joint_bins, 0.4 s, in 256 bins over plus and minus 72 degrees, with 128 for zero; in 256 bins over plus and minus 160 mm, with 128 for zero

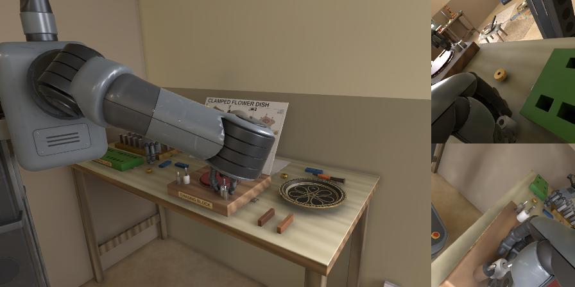R joints 47 52 -60 107 99 -64 -64, 464 -63 64, 3 2 -100, -41 91 1, 34, tips 17 21 123, 26 72 125, 6 72 125, -13 41 64. L joints 12 81 -32 83 121 -79 -109, 402 476 25, 0 0 -100, 17 99 0, 15, tips 16 -30 124, 25 -62 125, 6 -62 124, -13 -41 58. Torso joints 688. Base. Camera 24 -760 469, 49 82 -29, 85 -52 -4

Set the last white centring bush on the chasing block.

129 130 130 131 129 127 130 91 128 128 128 128 128 128 128 128 128 128 128 128 127 131 130 132 130 128 131 2 128 128 128 128 128 128 128 128 128 128 128 128 128 128 128 128
